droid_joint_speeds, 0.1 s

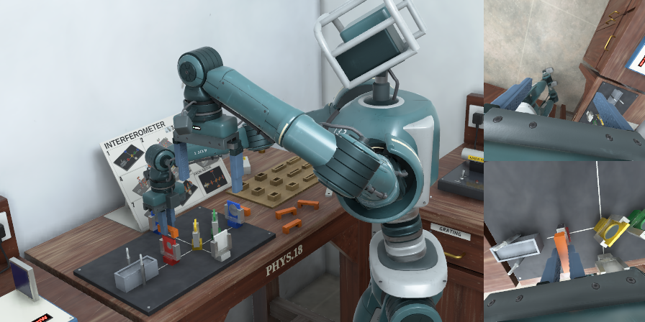R joints 73 13 -71 58 -112 93 77, 585 -96 970, 1 -1 -100, -58 -81 0, 15. L joints 160 61 -127 94 -58 115 -89, 360 378 1329, 0 1 -100, 89 -46 0, 110. Torso joints 475. Base. Camera 137 1479 1824, 13 -91 -38, -99 -12 -7

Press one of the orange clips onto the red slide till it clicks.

[-0.03, -0.01, -0.02, -0.03, -0.02, -0.05, -0.01, 1.00, 0.00, 0.00, 0.00, 0.00, 0.00, 0.00, 0.00, 0.00, 0.000, 0.000, 0.000, 0.00]
